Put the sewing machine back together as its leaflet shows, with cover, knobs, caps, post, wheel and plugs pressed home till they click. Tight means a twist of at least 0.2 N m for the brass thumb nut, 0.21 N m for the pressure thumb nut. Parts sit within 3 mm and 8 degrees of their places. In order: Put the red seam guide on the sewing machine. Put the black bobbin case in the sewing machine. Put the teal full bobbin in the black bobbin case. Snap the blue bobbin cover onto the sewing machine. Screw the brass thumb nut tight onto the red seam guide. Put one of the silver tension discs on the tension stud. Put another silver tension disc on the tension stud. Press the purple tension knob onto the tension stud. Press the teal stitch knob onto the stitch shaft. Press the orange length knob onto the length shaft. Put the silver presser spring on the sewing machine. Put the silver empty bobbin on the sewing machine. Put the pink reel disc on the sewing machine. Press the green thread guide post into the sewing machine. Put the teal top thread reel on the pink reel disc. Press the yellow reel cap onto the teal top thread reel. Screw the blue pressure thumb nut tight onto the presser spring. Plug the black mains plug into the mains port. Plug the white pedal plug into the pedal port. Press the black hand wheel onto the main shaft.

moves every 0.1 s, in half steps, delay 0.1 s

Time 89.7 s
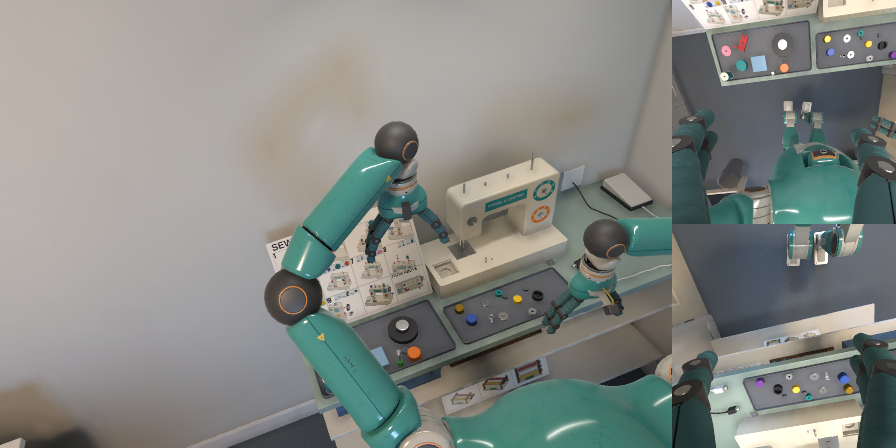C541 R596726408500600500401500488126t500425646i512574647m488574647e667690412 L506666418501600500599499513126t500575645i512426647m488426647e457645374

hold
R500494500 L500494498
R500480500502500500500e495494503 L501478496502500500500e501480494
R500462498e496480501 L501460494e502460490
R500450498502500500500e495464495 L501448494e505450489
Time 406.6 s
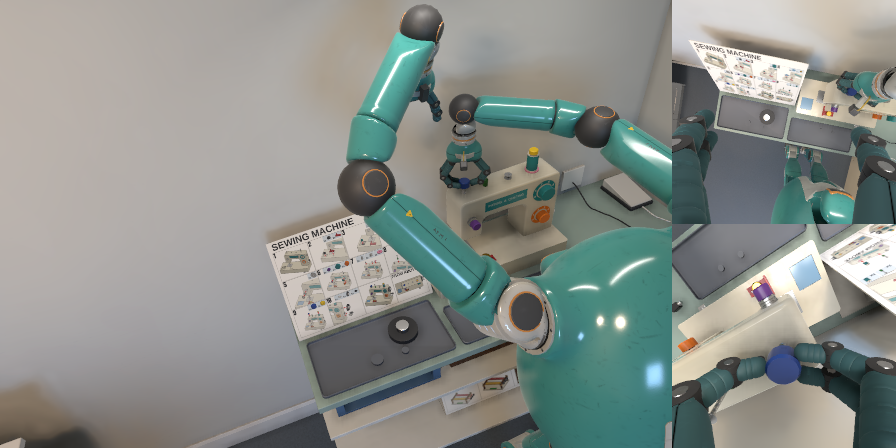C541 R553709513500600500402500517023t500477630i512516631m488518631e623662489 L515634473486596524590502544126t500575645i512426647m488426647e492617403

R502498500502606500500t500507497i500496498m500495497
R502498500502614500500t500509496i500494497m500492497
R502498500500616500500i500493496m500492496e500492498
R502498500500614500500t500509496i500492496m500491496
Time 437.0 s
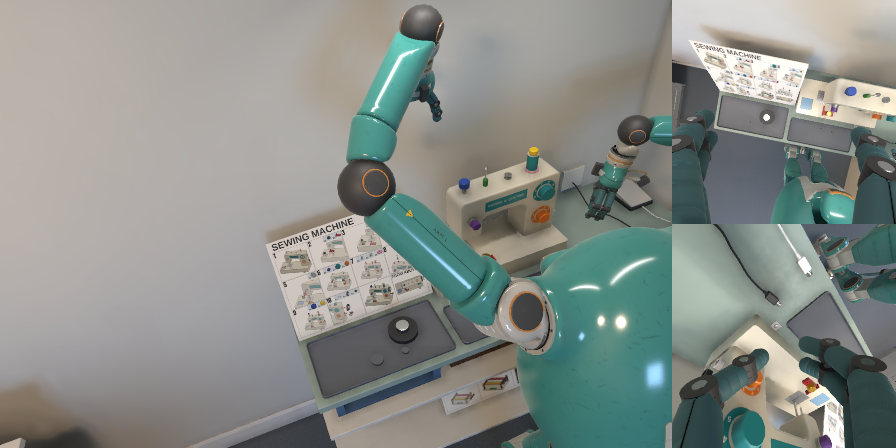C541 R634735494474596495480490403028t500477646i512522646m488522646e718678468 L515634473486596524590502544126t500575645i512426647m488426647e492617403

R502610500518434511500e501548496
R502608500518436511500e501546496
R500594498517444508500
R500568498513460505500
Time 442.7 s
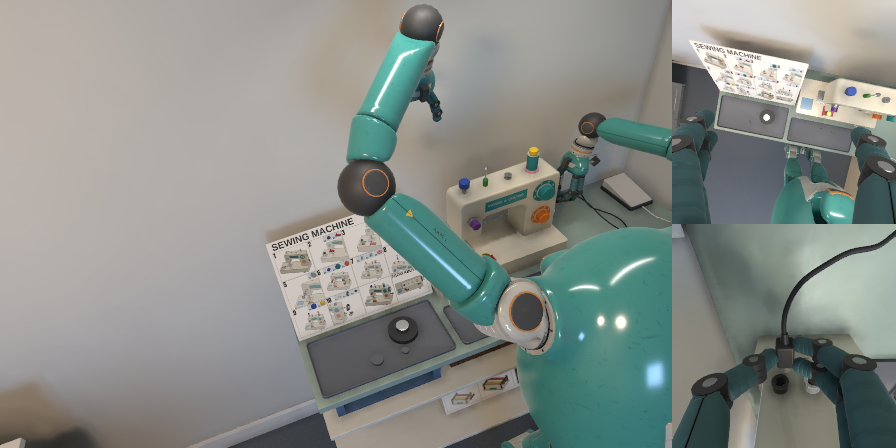C541 R632754542472596492532502405012t500486645i512516646m488515647e693694487 L515634473486596524590502544126t500575645i512426647m488426647e492617403

R489500501500500498500t500524488
R489500501
R489498501
R490498500
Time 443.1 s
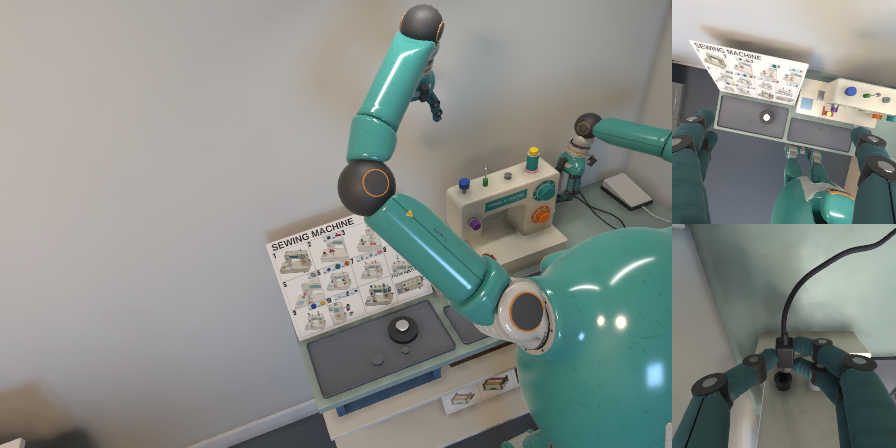C541 R630753542473596492532501405012t500486645i512516646m488515647e691695487 L515634473486596524590502544126t500575645i512426647m488426647e492617403

R490498500
R490500500
R490500500
R490500498
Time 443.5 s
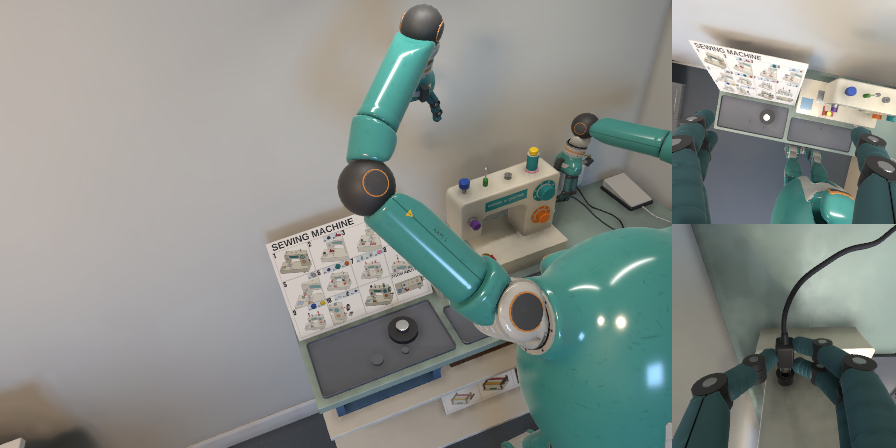C541 R628753542473596492532501405012t500486645i512516646m488515647e689695488 L515634473486596524590502544126t500575645i512426647m488426647e492617403

R489500495
R491500496
R488500497
hold
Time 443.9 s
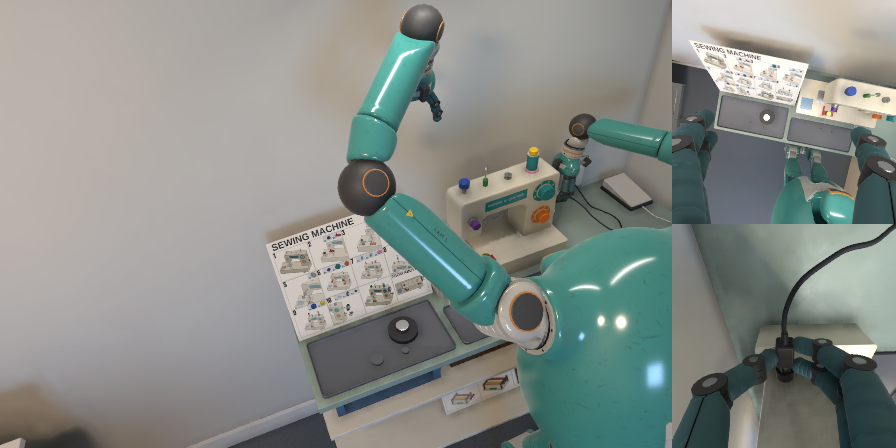C541 R626753542473596492532502405012t500486645i512516646m488515646e689695488 L515634473486596524590502544126t500575645i512426647m488426647e492617403

R500500500500500500500
hold
hold
hold
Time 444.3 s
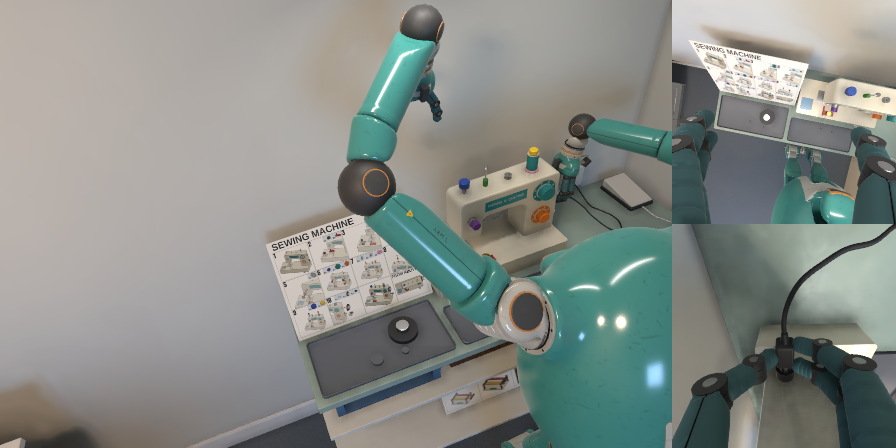C541 R626753542473596492532501405012t500486645i512516646m488515646e689695488 L515634473486596524590502544126t500575645i512426647m488426647e492617403

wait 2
Ri500478490m500477489
R494502499t500532481i500472485m500471485
R490502498i500471484m500471484
R486502497t500533480i500471485
R484502496
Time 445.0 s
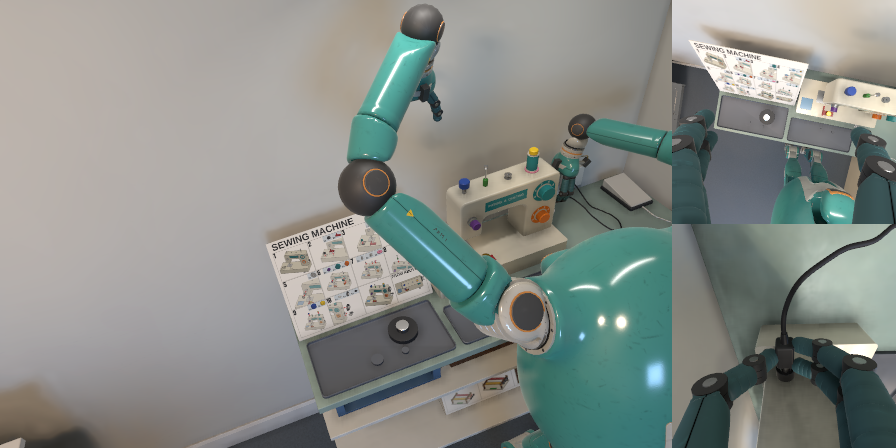C541 R626753542474596493532501405011t500486645i512515646m488515646e689695488 L515634473486596524590502544126t500575645i512426647m488426647e492617403

R483502496
R481504493
R477504492
R475504492
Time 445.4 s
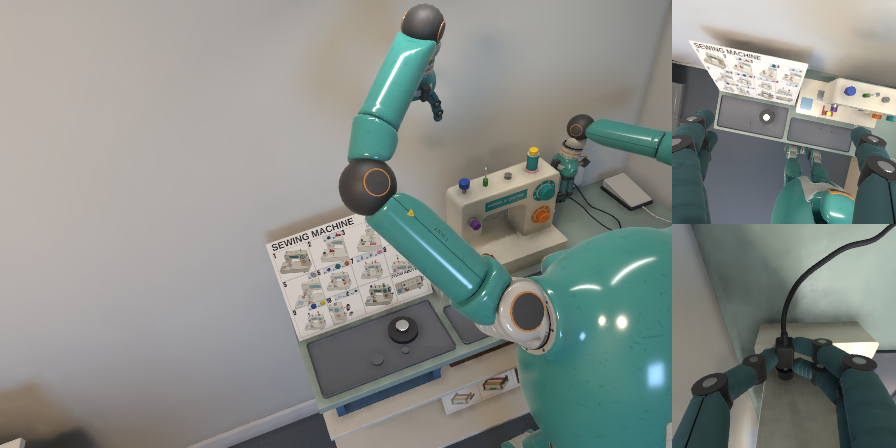C541 R625753541474596493532501405011t500487645i512515646m488515646e688695489 L515634473486596524590502544126t500575645i512426647m488426647e492617403

R471504491t500534478i500473487m500472486
R471506491
R469504490
R466504489
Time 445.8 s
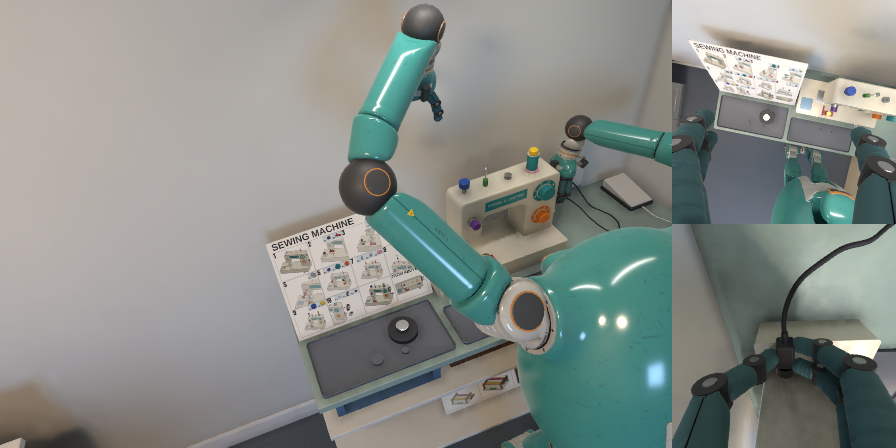C541 R624753541474596493531501405011t500487644i512515646m488515646e688695489 L515634473486596524590502544126t500575645i512426647m488426647e492617403

R462506489
R458506486
R496500499500498502500
hold
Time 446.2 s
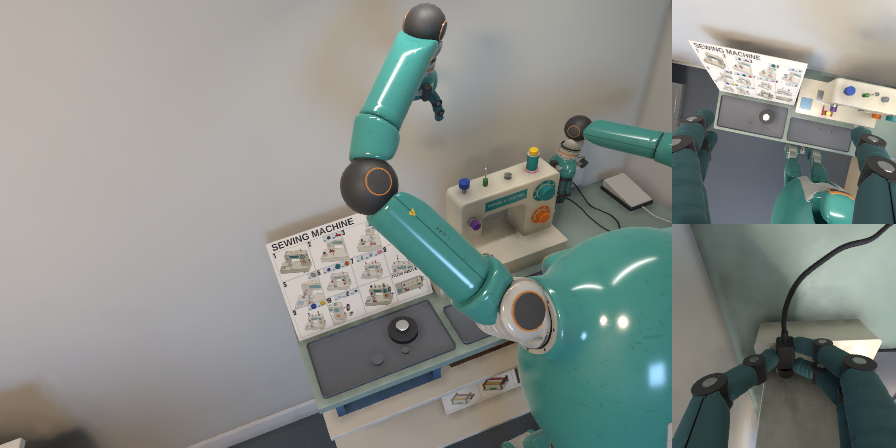C541 R624753541474596493532501405011t500487644i512516646m488515646e688695489 L515634473486596524590502544126t500575645i512426647m488426647e492617403

hold
hold
hold
hold
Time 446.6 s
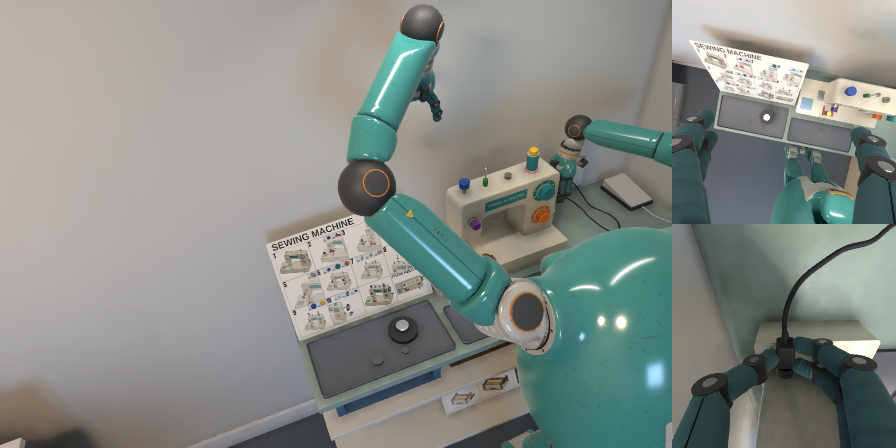C541 R624753541474596492532501405011t500487644i512516646m488515646e688695489 L515634473486596524590502544126t500575645i512426647m488426647e492617403

R498502500501500502500
R504502501
R506502501500500502500
hold
